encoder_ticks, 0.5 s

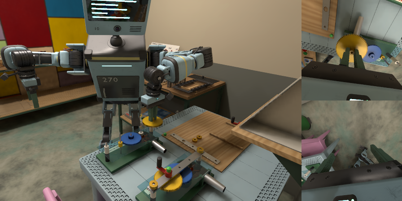R joints 142 81 -99 125 -81 97 -82, 394 -388 932, 1 0 -100, -81 -58 -1, 110. L joints 138 41 -108 109 100 -80 -75, 490 183 879, -1 0 -100, 63 -77 -1, 14. Torso joints 338. Base. Camera 1263 96 1308, -91 9 -40, 9 100 2
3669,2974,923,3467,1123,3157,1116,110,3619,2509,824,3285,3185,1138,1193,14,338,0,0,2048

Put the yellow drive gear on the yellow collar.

3668,2974,923,3467,1123,3156,1116,110,3599,2279,864,3050,3234,1116,1177,8,339,0,0,2048
